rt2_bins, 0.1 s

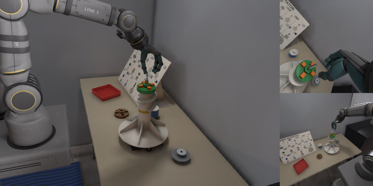R 488 51 340, 1 -1 -100, 100 9 1, 23, tips 13 22 105, 18 57 105, 4 57 105. Base. Camera 193 -678 657, 30 83 -47, 95 -31 5

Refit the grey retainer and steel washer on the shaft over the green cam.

0 129 126 124 128 128 131 175 128 126 128 128 130 128 128 130 128 128 128 128
